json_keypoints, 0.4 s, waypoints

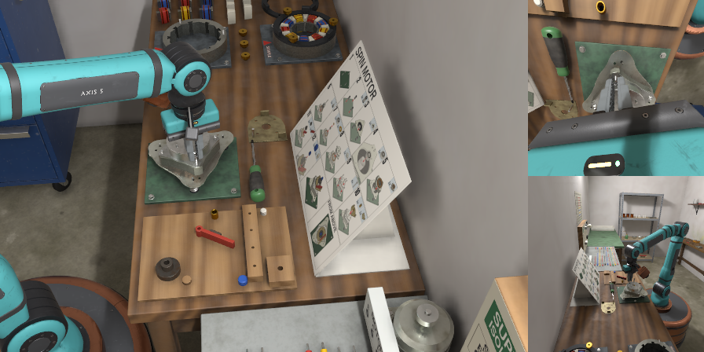R 510 57 899, 0 0 -100, -100 8 0, 8. Camera 233 -841 1801, 30 62 -73, 89 -46 -1
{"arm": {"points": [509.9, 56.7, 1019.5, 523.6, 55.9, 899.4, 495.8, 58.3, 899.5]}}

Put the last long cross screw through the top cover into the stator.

{"arm": {"points": [509.3, 56.7, 1007.6, 519.2, 56.2, 887.6, 499.3, 57.9, 887.6]}}
